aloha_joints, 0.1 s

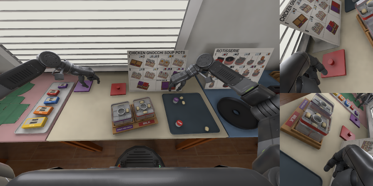R joints 68 52 -65 86 108 -77 -64, 472 -226 122, 0 0 -100, -4 100 0, 19, tips 15 23 125, 15 71 126, 6 44 74, -10 40 66, -22 39 60. L joints 79 65 -77 94 106 -60 -38, 489 290 162, 1 0 -100, -50 87 -1, 33, tips 15 -13 124, 15 -80 125, 6 -43 74, -10 -41 66, -21 -39 60. Torso joints 302. Base. Head -1 50. Camera 85 0 586, 62 -1 -79, -1 -100 0
[1.374, 1.141, -1.342, 1.642, 1.855, -1.051, -0.661, 0.35, 0.015, -0.013, 0.124, 0.015, -0.080, 0.125, 0.006, -0.043, 0.074, -0.010, -0.041, 0.066, -0.021, -0.039, 0.060, 1.179, 0.905, -1.137, 1.509, 1.885, -1.338, -1.124, 0.20, 0.015, 0.023, 0.125, 0.015, 0.071, 0.126, 0.006, 0.044, 0.074, -0.010, 0.040, 0.066, -0.022, 0.039, 0.060, 0.302, 0.000, 0.000, 0.000, -0.010, 0.873]

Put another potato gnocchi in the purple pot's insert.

[1.374, 1.141, -1.342, 1.642, 1.855, -1.051, -0.661, 0.35, 0.015, -0.013, 0.124, 0.015, -0.081, 0.125, 0.006, -0.044, 0.073, -0.010, -0.041, 0.066, -0.021, -0.039, 0.060, 1.184, 0.878, -1.129, 1.337, 1.921, -1.499, -1.403, 0.20, 0.015, 0.023, 0.125, 0.015, 0.071, 0.126, 0.006, 0.043, 0.073, -0.010, 0.040, 0.067, -0.021, 0.039, 0.060, 0.302, 0.000, 0.000, 0.000, -0.010, 0.872]
